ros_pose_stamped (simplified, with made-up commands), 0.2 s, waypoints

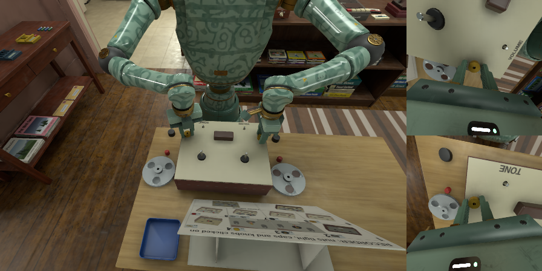R 458 -115 116, 1 -1 -100, -38 93 -1, 25. L 456 158 118, 1 0 -100, -100 -8 -1, 33. Base. Camera 876 -4 671, -59 -7 -80, -8 100 -3
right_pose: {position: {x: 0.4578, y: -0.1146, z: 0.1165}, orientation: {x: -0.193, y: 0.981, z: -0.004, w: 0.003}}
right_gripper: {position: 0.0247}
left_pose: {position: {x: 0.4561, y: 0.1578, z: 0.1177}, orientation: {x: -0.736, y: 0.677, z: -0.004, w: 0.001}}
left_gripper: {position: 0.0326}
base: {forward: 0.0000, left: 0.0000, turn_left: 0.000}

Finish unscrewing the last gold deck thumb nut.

right_pose: {position: {x: 0.4584, y: -0.1144, z: 0.1158}, orientation: {x: 0.045, y: 0.999, z: -0.004, w: 0.002}}
right_gripper: {position: 0.0397}
left_pose: {position: {x: 0.4566, y: 0.1584, z: 0.1178}, orientation: {x: -0.553, y: 0.833, z: -0.004, w: -0.001}}
base: {forward: 0.0001, left: 0.0001, turn_left: 0.000}
